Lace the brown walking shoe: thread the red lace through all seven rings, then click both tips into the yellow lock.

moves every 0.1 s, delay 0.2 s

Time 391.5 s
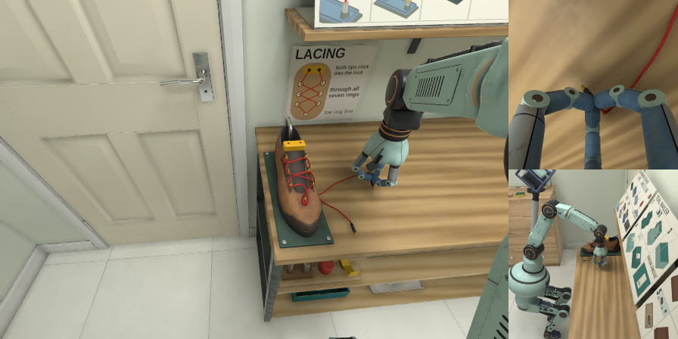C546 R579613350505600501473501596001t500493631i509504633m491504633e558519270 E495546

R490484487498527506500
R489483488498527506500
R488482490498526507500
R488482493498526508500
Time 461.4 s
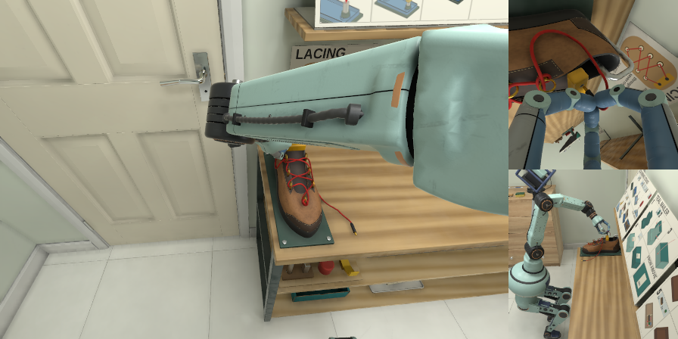C546 R522584359546562564523423559001t500495630i510504633m490503633e546513256 E495546

hold
hold
Rt500507495i485492487m516493487
R500502500t500509493i482490484m519491484
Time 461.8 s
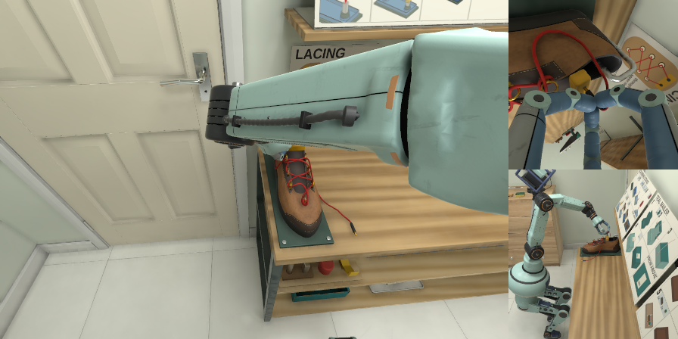C546 R522585359546562564523423559001t500495630i509505633m490503633e545513257 E495546

R500503500t500510493
R500504500i481490483m519491483
R500505500
R500506500
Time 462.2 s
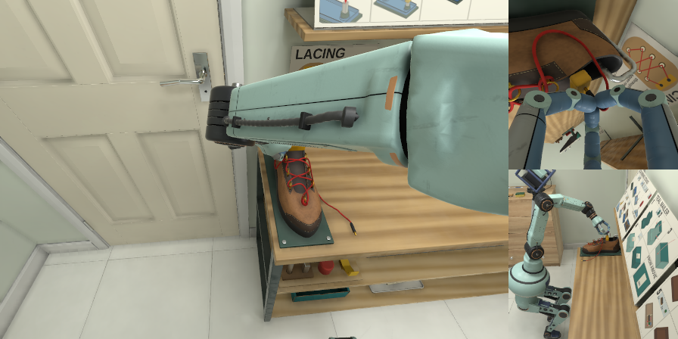C546 R522585359546562564523423559001t500496630i509505633m490504633e545513257 E495546

R500506501
R500506501
R500506501
R500506500
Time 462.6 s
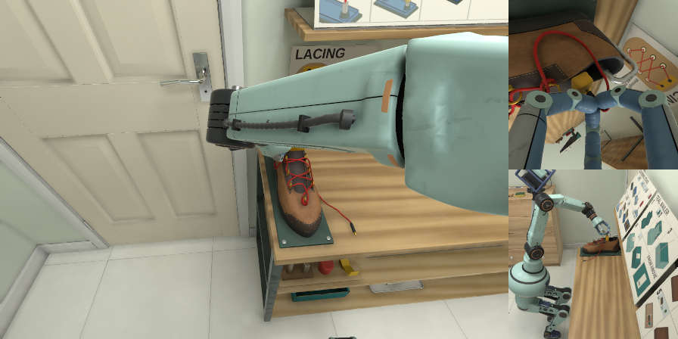C546 R522586359546562564523423559000t500497629i509506633m491505633e545513257 E495546

hold
hold
hold
Rm520489483
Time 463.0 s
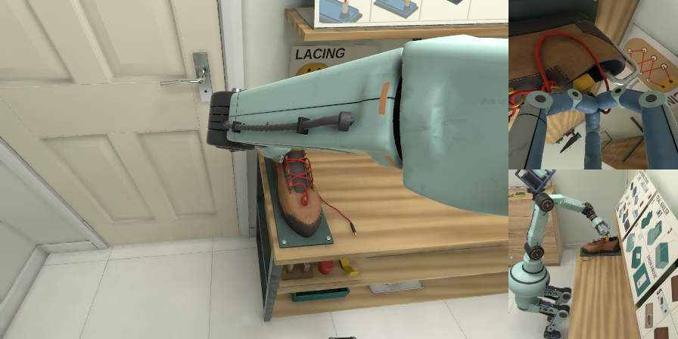C546 R522587359546562564523423559000t500497629i508507633m491505633e545513257 E495546

hold
hold
hold
hold
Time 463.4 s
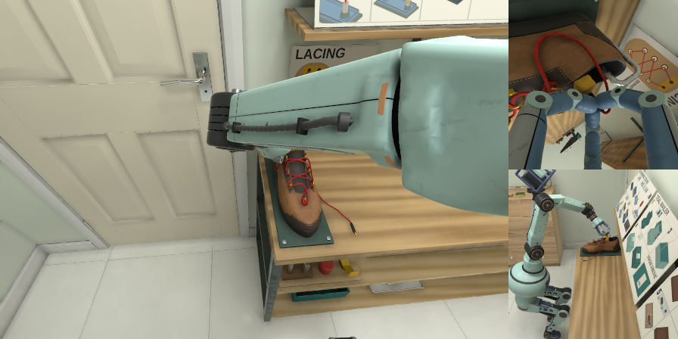C546 R522587359546562564523423559000t500497629i509506633m491504634e545513257 E495546

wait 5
R500502500
R500503500
R500504500
hold
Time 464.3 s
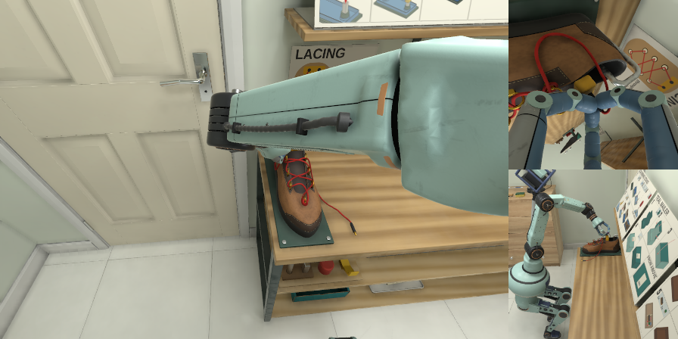C546 R522587359546562564523423559000t500497630i509506633m491504633e545513257 E495546

hold
R500501501
R500500501
R500499500
